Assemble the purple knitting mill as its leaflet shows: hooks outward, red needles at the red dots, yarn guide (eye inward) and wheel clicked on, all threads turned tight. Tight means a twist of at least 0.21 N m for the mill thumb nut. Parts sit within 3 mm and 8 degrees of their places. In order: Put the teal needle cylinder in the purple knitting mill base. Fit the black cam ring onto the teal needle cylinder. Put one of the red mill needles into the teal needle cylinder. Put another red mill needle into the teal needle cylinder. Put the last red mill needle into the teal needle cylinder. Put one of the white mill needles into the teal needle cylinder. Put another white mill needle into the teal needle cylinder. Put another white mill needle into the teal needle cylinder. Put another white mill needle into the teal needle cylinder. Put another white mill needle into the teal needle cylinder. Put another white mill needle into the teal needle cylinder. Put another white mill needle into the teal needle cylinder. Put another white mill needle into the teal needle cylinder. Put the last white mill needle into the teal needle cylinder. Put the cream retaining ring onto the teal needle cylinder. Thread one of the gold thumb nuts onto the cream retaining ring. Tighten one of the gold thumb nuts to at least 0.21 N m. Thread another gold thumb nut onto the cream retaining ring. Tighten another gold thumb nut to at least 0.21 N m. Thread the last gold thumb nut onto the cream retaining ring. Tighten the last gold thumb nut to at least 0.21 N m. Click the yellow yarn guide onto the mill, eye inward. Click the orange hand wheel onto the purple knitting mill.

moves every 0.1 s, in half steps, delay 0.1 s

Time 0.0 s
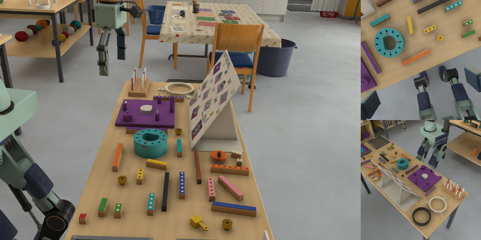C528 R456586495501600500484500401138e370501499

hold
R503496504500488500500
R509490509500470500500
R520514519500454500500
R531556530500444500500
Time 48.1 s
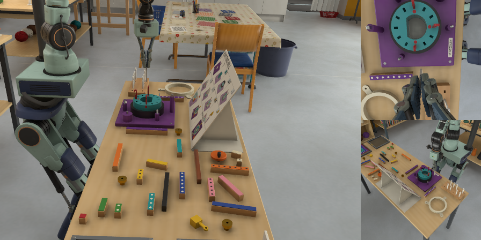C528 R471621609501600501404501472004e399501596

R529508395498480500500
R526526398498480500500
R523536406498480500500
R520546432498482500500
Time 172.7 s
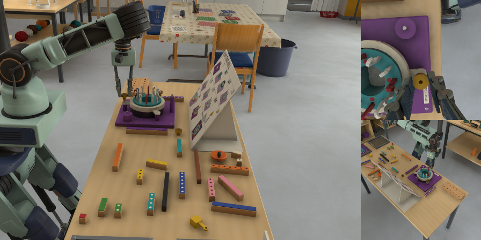C528 R449646590500600500402500480026e468555507

R500508500
R500510500
R500514500
R500510500
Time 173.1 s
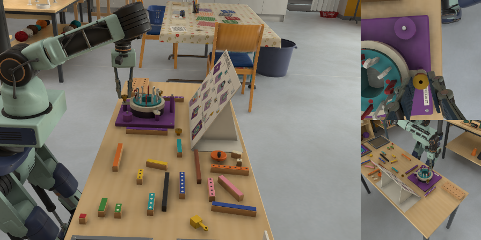C528 R449648590500600500402500480026e469556507

hold
hold
R500502498500546500500
R500502498500590498500e490478503
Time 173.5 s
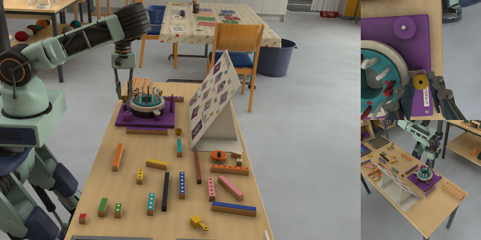C528 R449649590500600500401500484026e468555507

R500502498500606498500
R500502500500608500500
R500502500500608500490e485468510
R500502500500608500500
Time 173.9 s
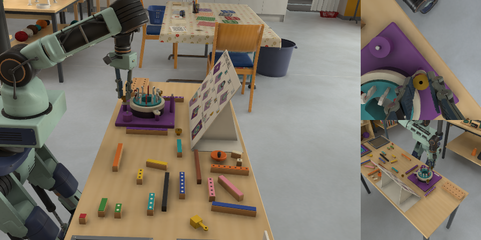C528 R449649590501600501419500559025e465549509

R502502500500606500500
R502502500500606500500e478470511
R502502500500608500500
R502502498500608500500
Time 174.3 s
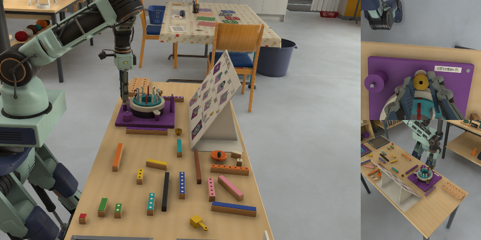C528 R449649590500600501486499599025e460541511

R502502498500606500500e476468513
R502502498500608500500
R502502498500610500500
R502502498498610500500e471468521
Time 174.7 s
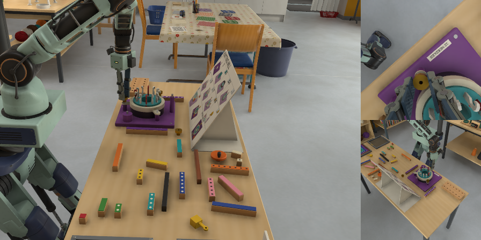C528 R449649590500600501562499579025e454534514

R502502498498608500500
R502502498498608500500
R502502498498606500500e467474520
R502502498498608500500
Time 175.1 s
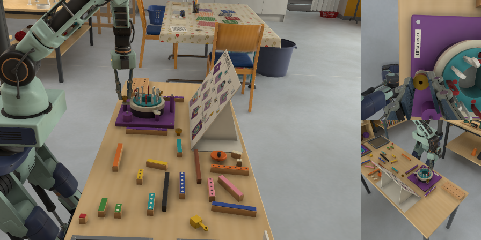C528 R449649590500600501600500500025e448527518

R502502498498610500500
R500502498498606500500e469478522
R500502498500608500500
R502502498500608500500
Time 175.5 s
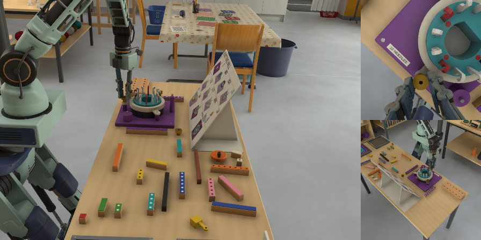C528 R449649590500600501569501428025e440522523

R502502498498608500500
R500502498498606500500e469488520
R500502498498608500500
R502502498498608500500
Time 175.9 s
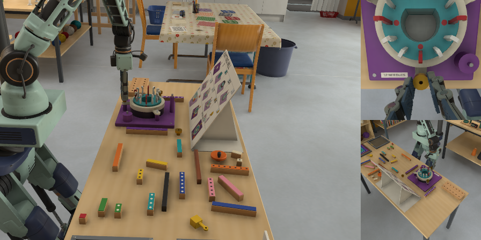C528 R449649590500600501506501400025e433519527

R502502498498608500500
R502502498498608500500
R502502498498608498500e475492521
R502502498498608498500
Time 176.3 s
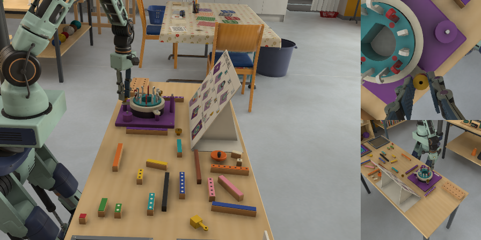C528 R448649590500600501432501427025e427517532

R502502498500608500500
R502502498500606500500
R502504498498608500500
R502504498498600500500e453498535
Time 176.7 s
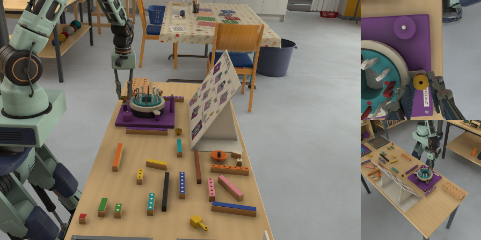C528 R448649590500600501400500499025e421515536

R502502498498562500500
R504502498498522498500
hold
hold
